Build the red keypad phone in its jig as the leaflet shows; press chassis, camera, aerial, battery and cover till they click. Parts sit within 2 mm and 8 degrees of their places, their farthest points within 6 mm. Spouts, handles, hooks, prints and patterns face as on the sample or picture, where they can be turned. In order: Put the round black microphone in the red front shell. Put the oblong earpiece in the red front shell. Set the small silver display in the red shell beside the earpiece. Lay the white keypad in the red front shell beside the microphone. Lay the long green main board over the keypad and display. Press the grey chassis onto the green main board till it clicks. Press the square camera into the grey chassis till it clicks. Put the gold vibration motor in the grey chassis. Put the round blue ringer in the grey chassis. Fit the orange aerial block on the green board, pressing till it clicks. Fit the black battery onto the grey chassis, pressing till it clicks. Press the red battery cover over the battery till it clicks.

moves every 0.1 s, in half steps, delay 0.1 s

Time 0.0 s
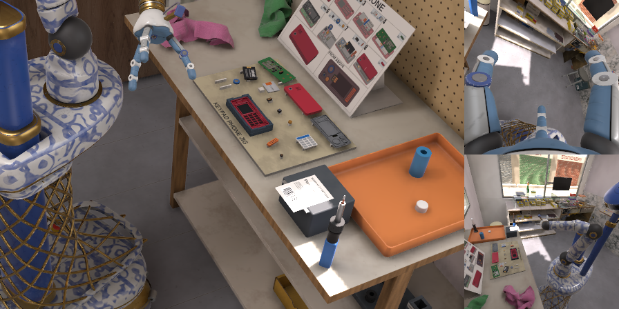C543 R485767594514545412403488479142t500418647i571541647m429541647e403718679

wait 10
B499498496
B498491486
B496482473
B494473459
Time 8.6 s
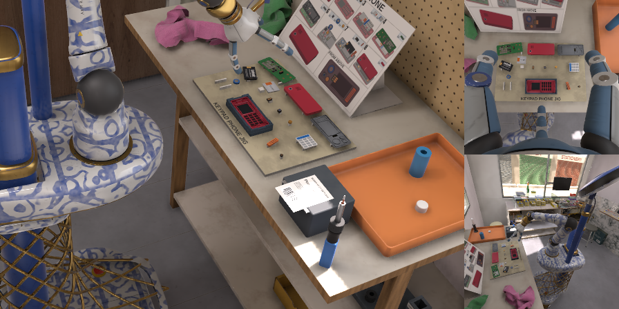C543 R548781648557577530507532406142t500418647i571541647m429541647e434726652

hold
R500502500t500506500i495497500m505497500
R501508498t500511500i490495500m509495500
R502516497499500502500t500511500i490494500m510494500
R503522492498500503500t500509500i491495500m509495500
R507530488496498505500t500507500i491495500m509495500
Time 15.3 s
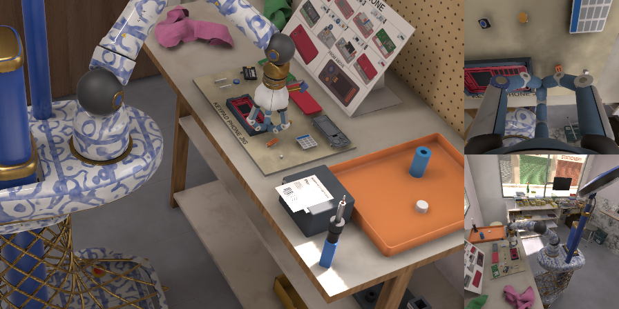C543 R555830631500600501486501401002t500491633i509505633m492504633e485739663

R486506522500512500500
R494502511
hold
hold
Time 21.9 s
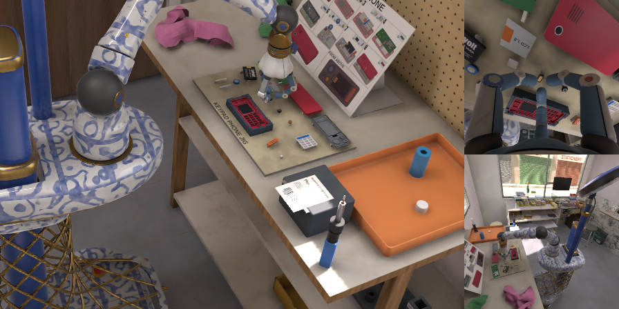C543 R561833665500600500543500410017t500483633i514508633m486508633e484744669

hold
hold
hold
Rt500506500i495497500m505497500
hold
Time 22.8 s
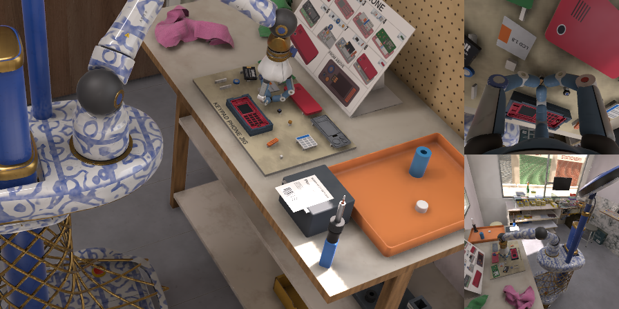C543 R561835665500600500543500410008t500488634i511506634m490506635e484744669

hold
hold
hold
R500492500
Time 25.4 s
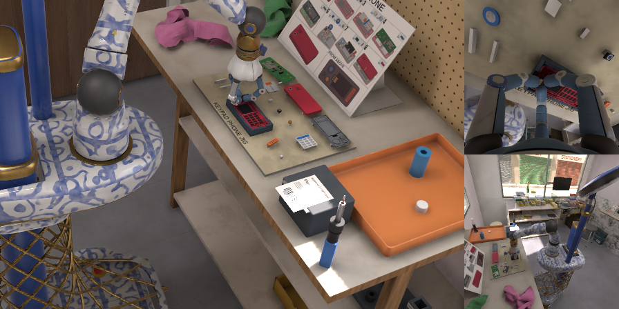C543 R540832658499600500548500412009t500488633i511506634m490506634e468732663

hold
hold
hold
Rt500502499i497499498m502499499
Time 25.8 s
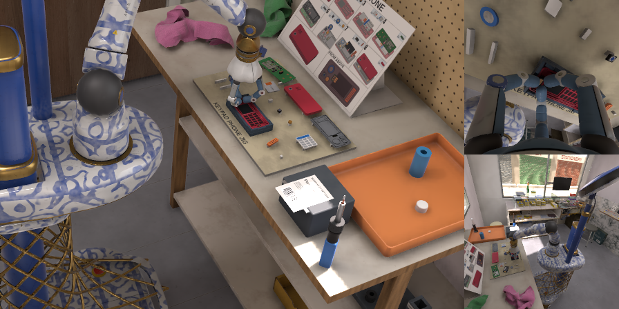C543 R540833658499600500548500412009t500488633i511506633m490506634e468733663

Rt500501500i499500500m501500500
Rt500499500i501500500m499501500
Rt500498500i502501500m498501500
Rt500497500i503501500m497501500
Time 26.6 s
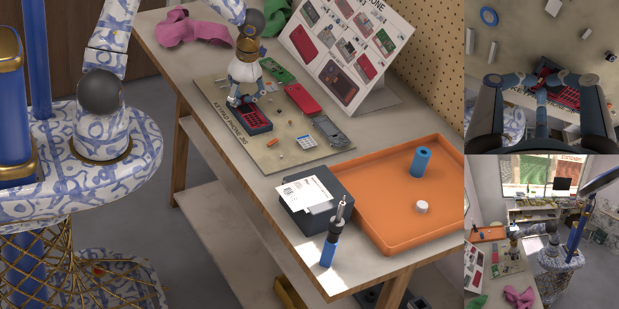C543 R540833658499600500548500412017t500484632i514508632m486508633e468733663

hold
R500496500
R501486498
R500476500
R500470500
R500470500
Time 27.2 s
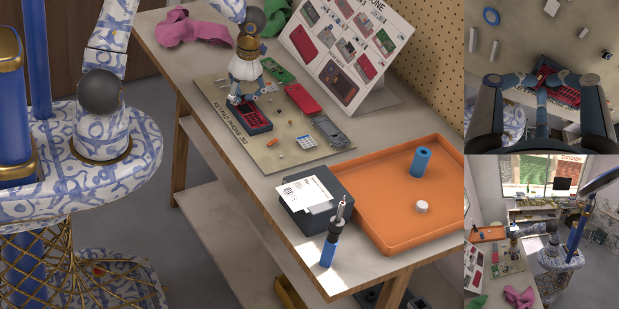C543 R540830658499600500548500412017t500484632i514508632m486508633e467731662

R500472500
R500482500
R500492500
hold
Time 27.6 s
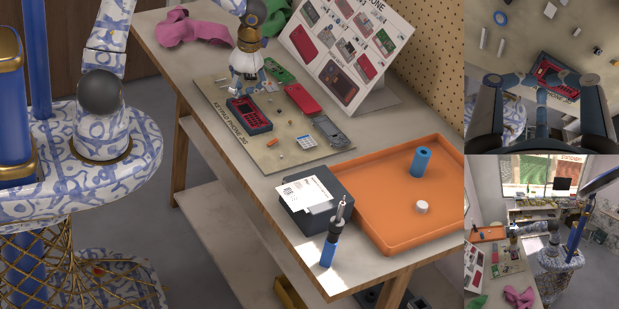C543 R540825658499600500548500412017t500484632i514508632m486508633e466730661

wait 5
Rt500497502i502501502m498501502
Rt500483511i514508511m486508511
Rt500463516i534520517m465520517
Rt500448512i544526512m455526512
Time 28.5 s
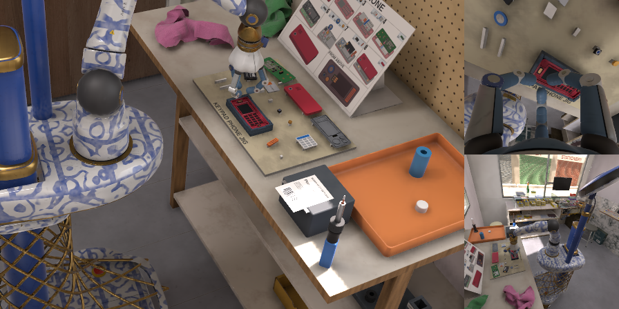C543 R540825658499600500548500412036t500473640i522513640m478513640e466730661

Rt500456504i539523503m460523503
Rt500470498i527515497m474515497
Ri514508497
hold
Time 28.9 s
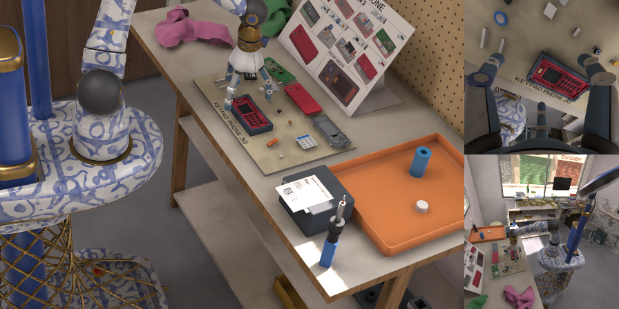C543 R540825658499600500548500412141t500421648i568539648m432539648e466730661

Rm498501499
R504496501500502500500
R514492505498502499500
R532492511495502496500
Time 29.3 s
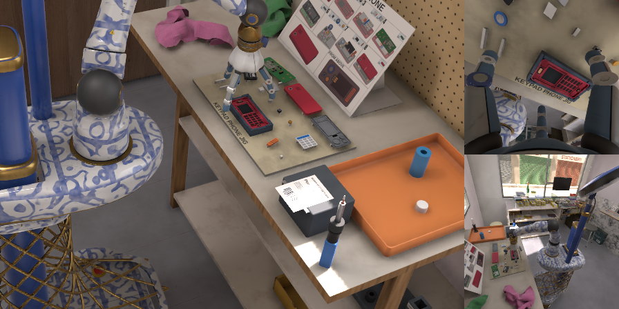C543 R541824658499600500547500412142t500418647i571541647m429541647e466731662

R554494521491504496500
R577496527489506494500e550544537
R590498533488506493500e559554539
R592504531486506492500e563560537
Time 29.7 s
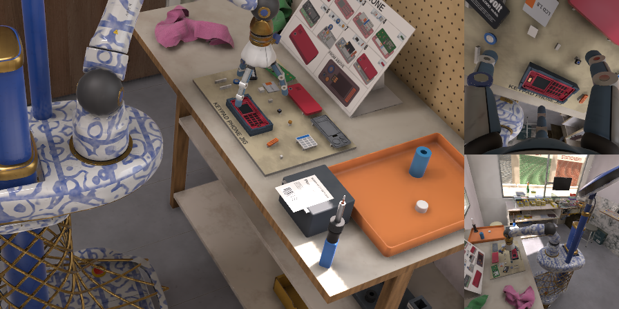C543 R554823663502600493544493411142t500418647i571541647m429541647e476740669

R581514528488506493500
R559522521492504494500
R532524511496502495500
R511518506
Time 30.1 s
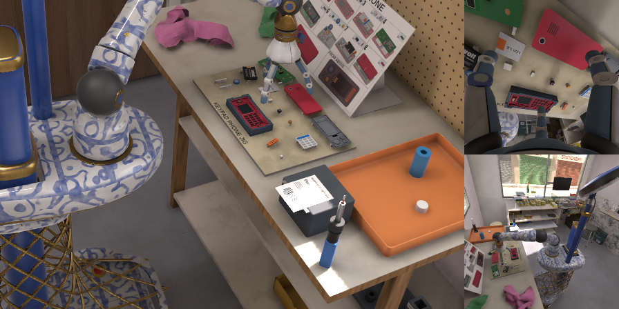C543 R569826667505599485541484410142t500418647i571541647m429541647e485750674

hold
R501502498
hold
hold
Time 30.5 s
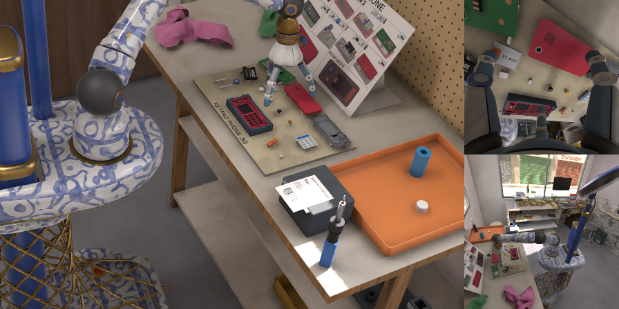C543 R569828667506599485540483410142t500418647i571541647m429541647e485751674

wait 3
R500500500
R500504500
R500508500
R500510500
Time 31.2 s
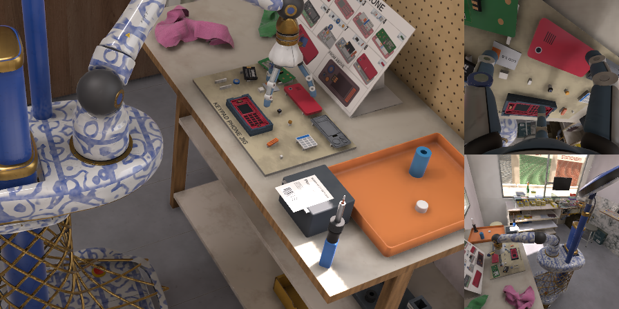C543 R569829668506599485540483410142t500418647i571541647m429541647e485751674

R500510500
R500508500
R498506499
hold
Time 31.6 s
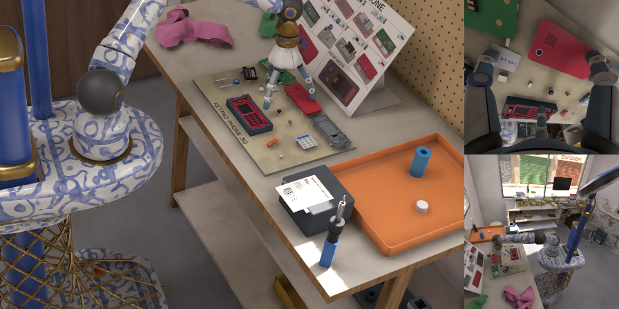C543 R569830668506599485540484410142t500417647i571541647m429541647e486751675

R500502500
Rt500501500
hold
Rt500501499
R501502498
R504502495t500501500
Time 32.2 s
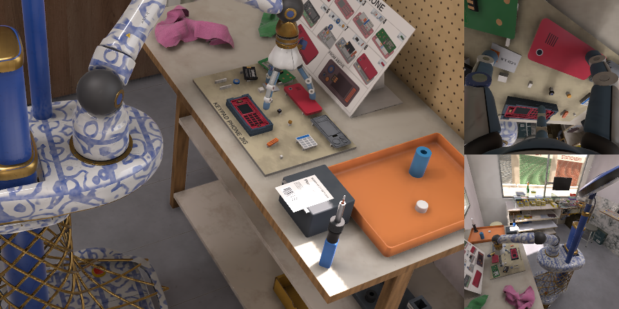C543 R569831668506599485540484410142t500418646i571541647m429541647e486751675

R503500492
R504500491
R504500491t500502501
R506500492
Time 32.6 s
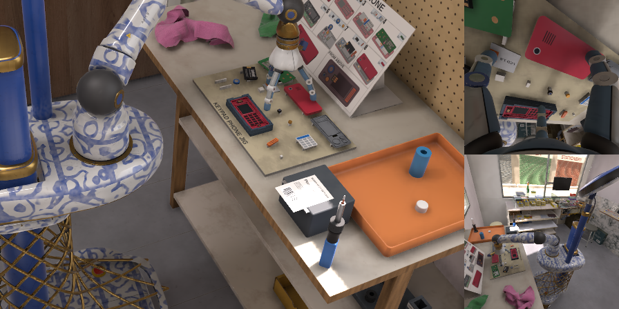C543 R570831666506599485540484410142t500417646i571541647m429541647e487751674

R506500492
R505502494t500502501
R502502494
hold
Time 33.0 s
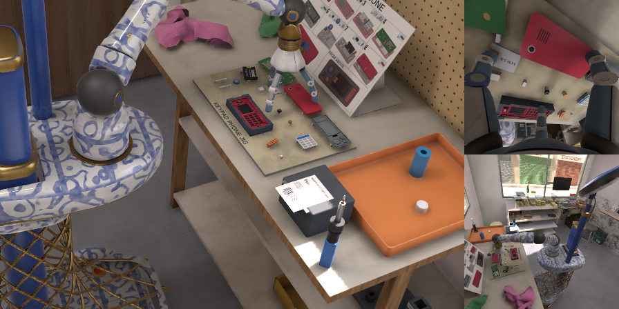C543 R571831665506599485540484410142t500417646i571541647m429541647e487751674

hold
R501500498498500499500t500503502
hold
hold
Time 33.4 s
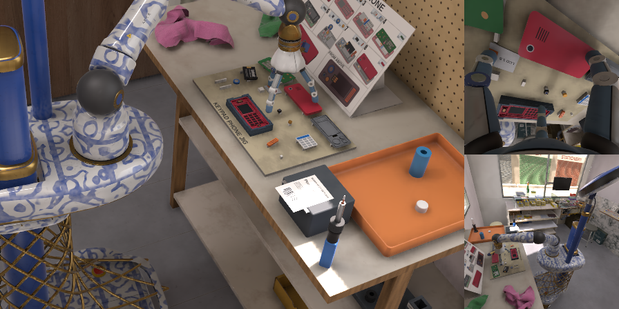C543 R571831664506599485540484410142t500417646i571541647m429541647e487751674

Rt500504501
hold
R501496498
R501486498t500504501
R500478500
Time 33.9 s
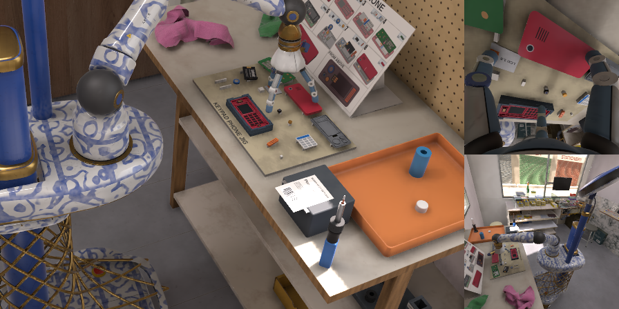C543 R571830664506599485540484410142t500420647i571541647m429541647e487751674

R499474502t500499500
R499478502t500497499
hold
hold
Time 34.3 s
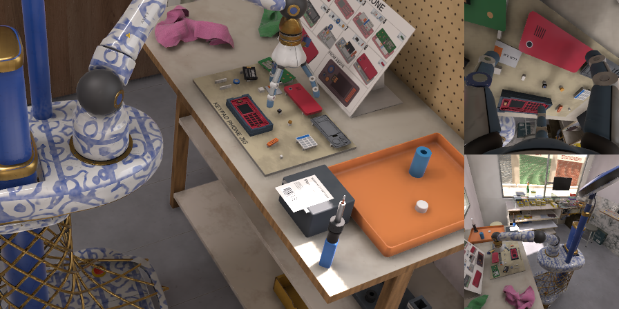C543 R571825664507599485540483410142t500419647i571541647m429541647e486750673

hold
R500500500501504498500t500506500i495497500m505497500
R499500502501510498500t500512500i490495500m510494500
R495498506504520498500t500512500i490494500m510494500
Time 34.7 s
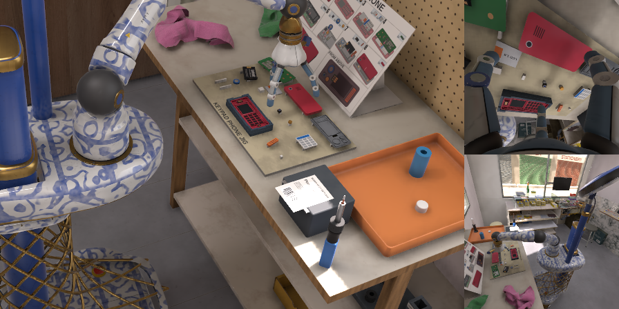C543 R571825665507599485537483409135t500425647i566538647m435538647e486750673

R494498511505530496500t500509500i491495500m509495500
R492500514508542496500t500506500i491494500m509495500
R491500516508550496500t500505500i490494500m510495500
R491500516508554496500t500505500i491495500m509495500e495506506
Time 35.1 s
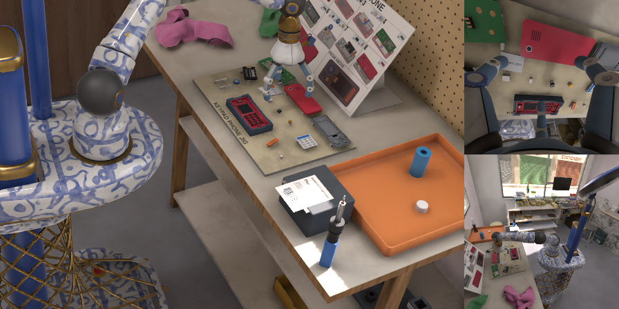C543 R569825667506599488509487401110t500435647i554531647m447531647e485752675

R490500517510558497500t500506500i490495500m509494500
R488500519510560497500t500507500i490495500m510494500
R488500519510560497500t500508500i490494500m510494500
R488500519507560498500t500508500i490494500m510494500
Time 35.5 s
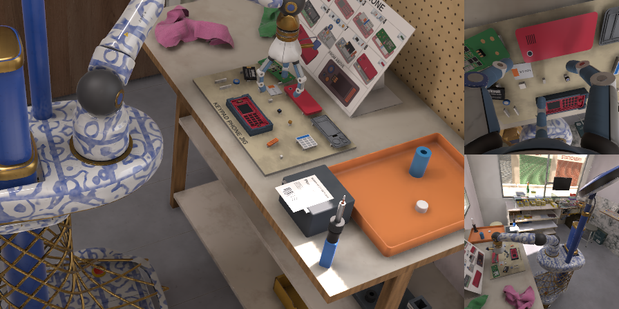C543 R567825672503600492467494406086t500444647i542525647m458524647e484753677

R488500516508560499500t500509500i490494500m510494500
R488500519508560499500t500508500i489494500m511494500
R488500519507560500500t500509500i489494500m511494500
R490502517506556502500t500512500i495497500m505497500
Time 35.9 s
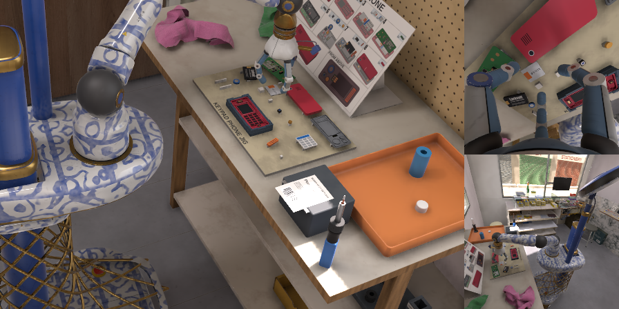C543 R565825675501600497430499428060t500454647i530517647m470517647e482756679

R491506516507554500500t500512500i495497500m505497500
R490506513504546501500t500513500
R493506510504536501500t500502499i494496498m506497498
R498510506502522501500t500502499i494497498m506497498
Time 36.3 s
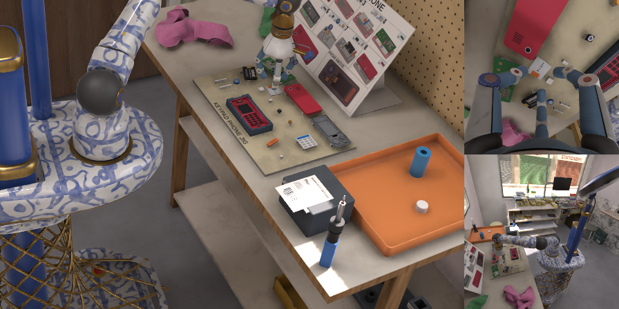C543 R563826679500600500410500455043t500468647i525514647m475514647e481758681

R499510502502510501500t500502500i499500500m501500500
R499506502t500506499i498499499m502499499
hold
R500500500t500501501i503501501m497501501
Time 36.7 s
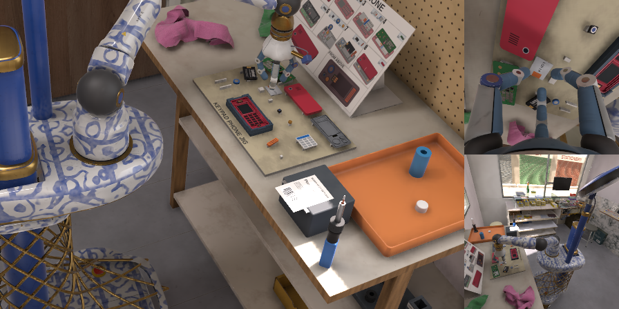C543 R563828679500600501408500460036t500472646i521513645m479512645e482759682

Rt500500501
hold
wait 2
R500502500
R500506497
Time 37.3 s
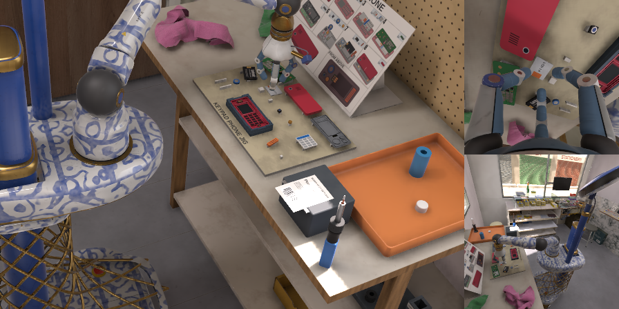C543 R563828679500600501409500459041t500471647i525514647m475514647e482759682

R501510496
R502510497
R502512497
R501512498
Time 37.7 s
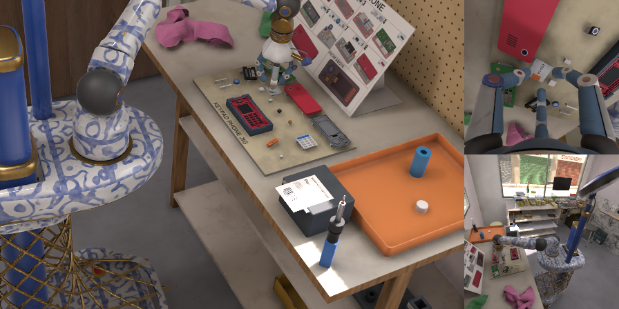C543 R563830678500600501409500459041t500471647i525514647m475514647e482760682

R501512498
R498510499
R498512499
R500510500
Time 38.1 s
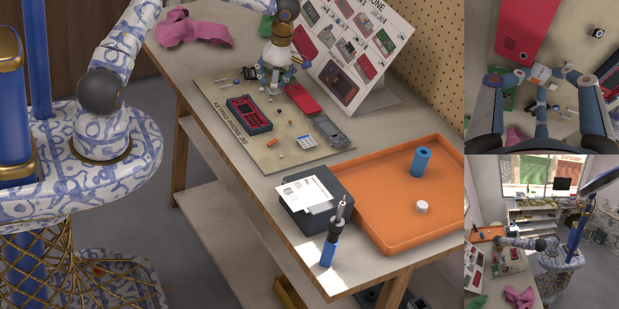C543 R563833678500600501409500459041t500471647i525514647m475514647e482761682

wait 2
R500500500
hold
Rt500504500i497498500m503498500
Rt500509500i492495500m508496500
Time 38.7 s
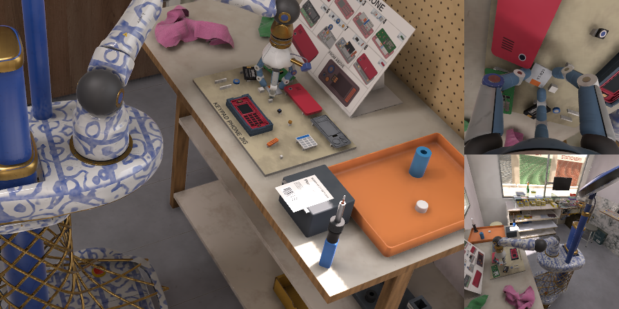C543 R563834678500600501409500459040t500472647i524514647m476514647e483761683

Rt500512500i489494500m511494500
Rt500502499i497499499m503499499
R500504500t500502498i494498497m506497497
hold
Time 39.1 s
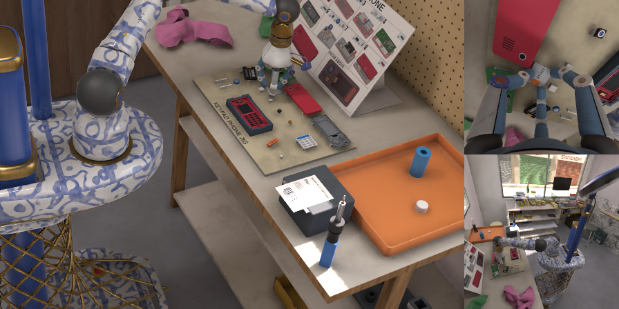C543 R563833678499600501409500459033t500478647i522512647m478512647e483761682

hold
hold
hold
R500502500
R500500500
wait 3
R500498500
R500496500
R500486500
R498474499500496500500e500482490
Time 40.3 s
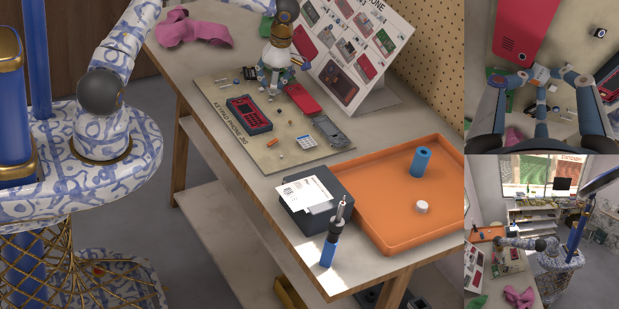C543 R563833678500600501409500459033t500478646i522512647m477512647e482761682

R496468492500476500500
R491468486500454500500
R487478480500434500500
R486486479500422500500
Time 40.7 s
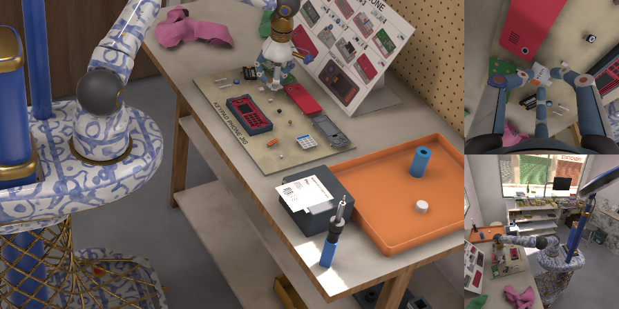C543 R562827676500600501420500440033t500477646i522512647m477512647e481754679

R484494478499420502500
R484496478499420502500
R484500478500418500500
R485500476500418500500
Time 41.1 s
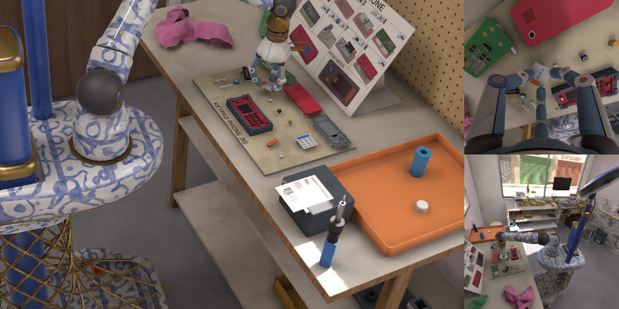C543 R558826672499600501466500406033t500477646i522512647m477512647e478747675

R485498476500418500500e493462470
R485498476500420500500e494462468
R484498478499420502500e494464468
R484500478499418502500
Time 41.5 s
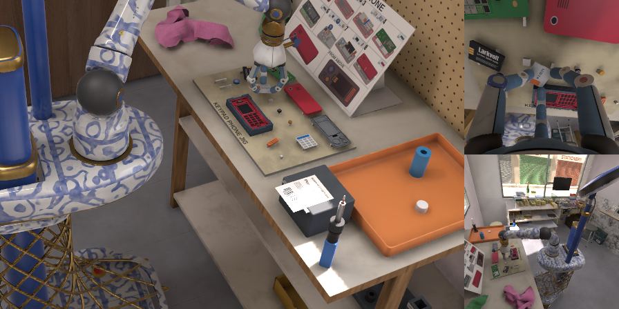C543 R555826667500600501524501403033t500477646i522512647m477512647e477740669

R484500478500418500500
R485500476500418500500
R484498478500420500500
R484500478499418502500
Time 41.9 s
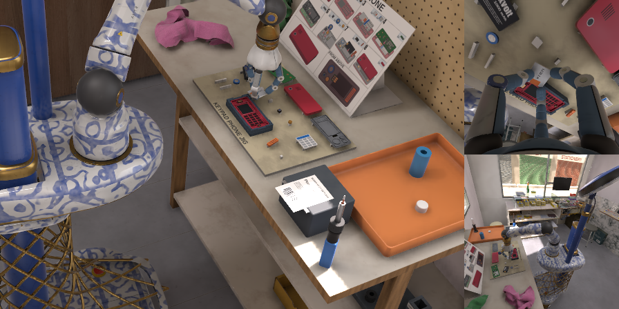C543 R552826662500600500575500434033t500477646i522512647m477512647e476733662

R484500478499420502500e497470458
R484500478500420500500
R485500476500418500500
R485502476499420502500e494484475
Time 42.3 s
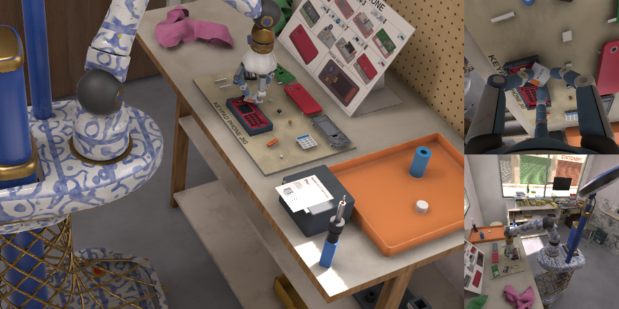C543 R548826658500600500599500486033t500477646i522512647m477512647e475728653

R486502479499426502500e494488481
R486502482499434502500e494488481
R490502487500450500500e496494489
R496504492500468500500e495500504
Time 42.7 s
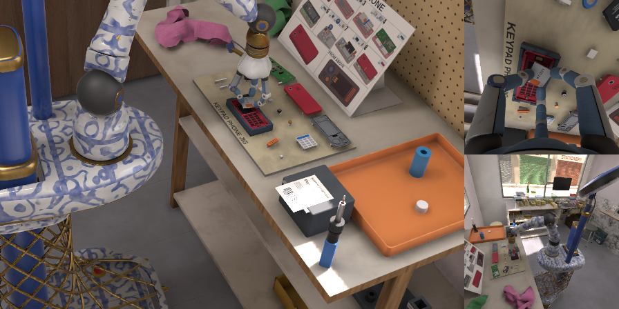C543 R545826654500600500593500537033t500477646i522512647m477512647e474725649

R497502498e497502508
R498500499499496502500
hold
R501500498500500500500
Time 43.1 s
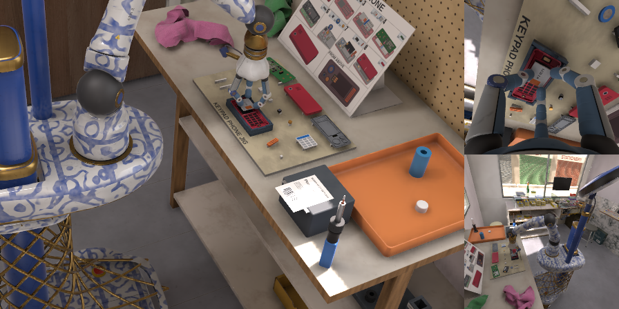C543 R545827653500600500589500546033t500477646i522512647m477512647e473726650

hold
hold
hold
R500502500
R500504500
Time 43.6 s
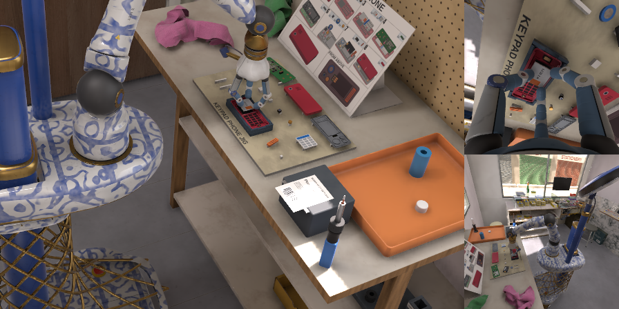C543 R545827653500600500589500546033t500477646i522512647m477512647e473726650

R500508500503500500500
R500510500
R498510499
R500508500
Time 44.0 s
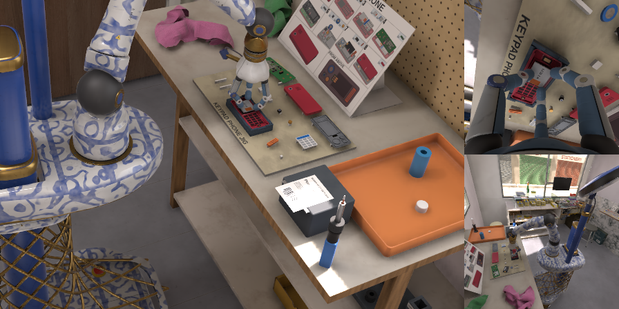C543 R545829653500600501589500546033t500477646i522512647m477512647e474726650

R500506500
hold
hold
hold
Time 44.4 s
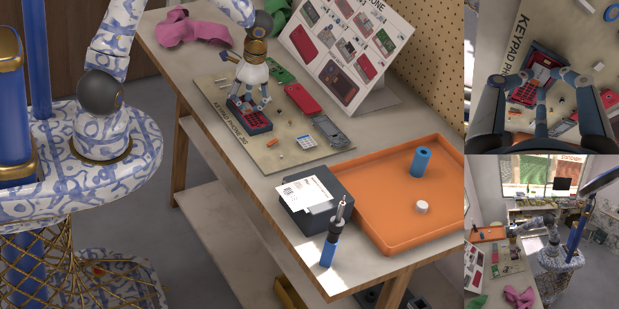C543 R545830653500600501589500546033t500477646i522512647m478512647e474726651

R500500500
hold
hold
hold
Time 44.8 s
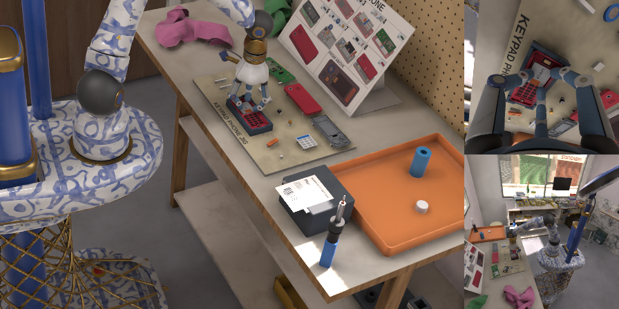C543 R545830653500600501589500546033t500477646i522512647m478512647e474726651

Rt500502499i495498498m505498498
Rt500498500i499500499m501500499
Rt500494500i503502499m497502499
Rt500493501i504503500m496503500
Rt500495500i504503500
hold
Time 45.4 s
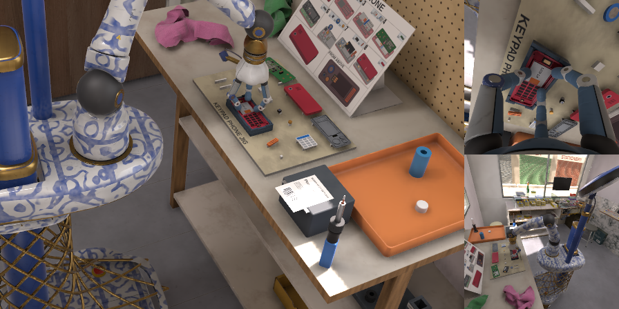C543 R545830653500600501589500546041t500471646i525514646m475514647e474726651

Rt500498500
Ri502502500
R500496500m499502500
R500490500t500498501
R500484500m499501500
R500480500
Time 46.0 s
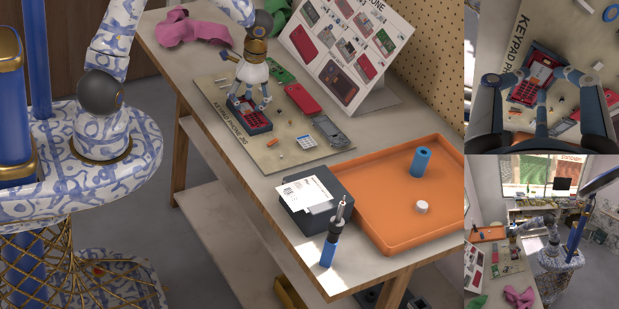C543 R545828653500600501589500546045t500470647i527516646m474516647e474726650

R500480500t500501500i499499501
R500482500i499499500
R500488500
hold
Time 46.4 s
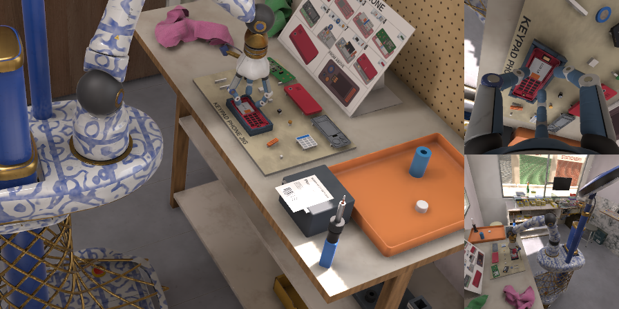C543 R545825653500600501589499546044t500470647i526515647m474516647e472725649

hold
hold
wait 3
R506496495500506500500t500498499i502501500m498501500
R514494491500516500500
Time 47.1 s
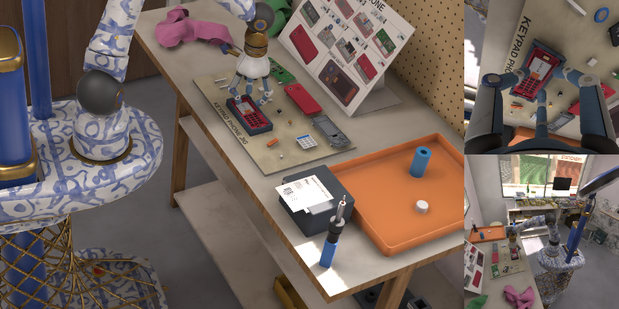C543 R545824653500600501590500544045t500470647i526515646m473516647e472725649

R529494482500534500500t500498500
R540496473500548500500
R552498464500560500500e542526521
R557498460500568500500e549532521
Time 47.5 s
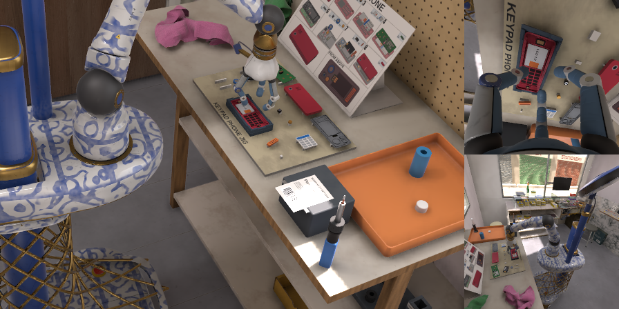C543 R553823647500600501599500514048t500468647i527516646m472517647e478729653

R558498459500572500500e552536521
R558500459500572500500e554540518
R560500460500572500500e558540513
R560500460500572500500e558542509
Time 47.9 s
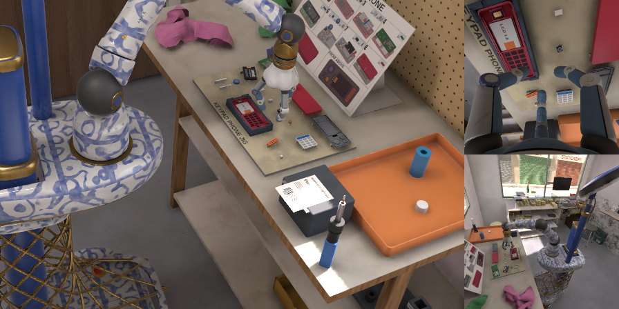C543 R565823639499600501593501463048t500468647i527516646m472517647e490737657

R560502460498572499500e559544504
R557504460498570499500
R552504464498564499500
R546508469500554500500
